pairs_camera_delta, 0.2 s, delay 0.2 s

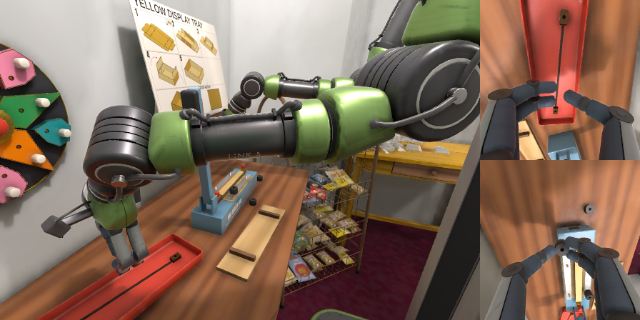R -18 -29 835, 4 94 33, 94 8 -34, 14, tips 0 -14 145, 12 16 146, -12 16 146. L -203 169 403, -8 92 39, -75 -31 58, 9, tips 0 14 129, 12 -13 131, -12 -13 131. Base. Camera 382, 2 -94 -35

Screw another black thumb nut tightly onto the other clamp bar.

R: position x=-13 y=+20 z=-59 rotation rx=+0.0 ry=-5.2 rz=-1.3 grip=-14 thumb thumb_x=+0 thumb_y=+9 thumb_z=-3 index index_x=+0 index_y=-7 index_z=-2 middle middle_x=+0 middle_y=-7 middle_z=-2 | L: position x=+0 y=+0 z=+0 grip=+1 thumb thumb_x=+0 thumb_y=+1 thumb_z=+0 index index_x=+0 index_y=+0 index_z=-1 middle middle_x=+0 middle_y=+1 middle_z=-1 | base forward=+0 left=+0 turn_left=+0.0
